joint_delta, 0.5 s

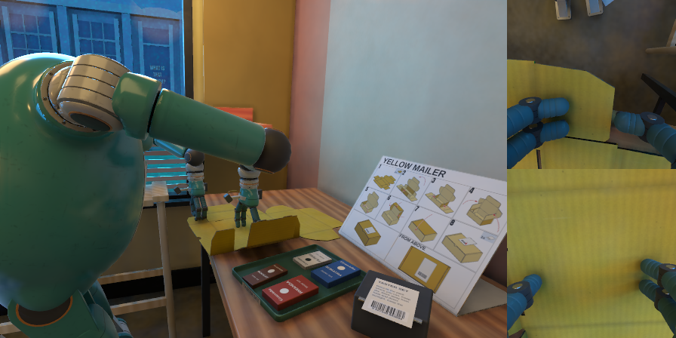R joints 76 34 -77 87 73 -78 -13, 458 -59 18, 1 1 -100, 14 99 1, 100, tips 0 -60 145, 12 57 146, -12 57 146. L joints 65 57 -77 111 71 -67 -28, 374 156 -1, -2 -13 -99, 14 98 -14, 40, tips 0 29 129, 12 -28 130, -12 -28 130. Torso joints 475. Base. Camera -39 -792 401, 56 80 -20, 82 -57 3

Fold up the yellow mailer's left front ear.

R497493492488492503498501t500501501i500503501m500503501 L510489503504498489516501t500500500i500500501m500500501 T498 B500500500
